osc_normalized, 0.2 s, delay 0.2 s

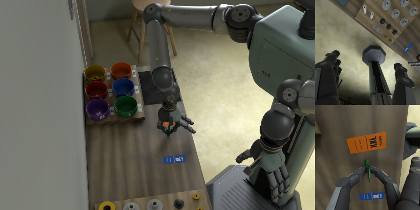R 354 -300 846, 0 1 -100, -82 57 1, 0, tips 0 -9 146, 23 100 132, 0 7 148, -23 100 132. L 448 186 1183, 0 0 -100, 0 -100 0, 126, tips 0 76 145, 23 -74 147, 0 -74 147, -23 -74 147. Base. Camera 1073 473 2172, -43 -51 -74, -76 65 0

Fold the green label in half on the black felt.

[-0.042, -0.047, 0.098, 0.000, 0.000, 0.000, 1.00, 0.000, 0.000, 0.000, 0.000, -0.023, 0.016, 0.000, 0.000, 0.000, 0.000, -0.024, 0.017, 0.000, 0.000, 0.000, 0.000, 0.000, 0.000, -1.00, 0.000, 0.000, 0.000, 0.000, 0.000, 0.000, 0.000, 0.000, 0.000, 0.000, 0.000, 0.000, 0.000, 0.000, 0.000]
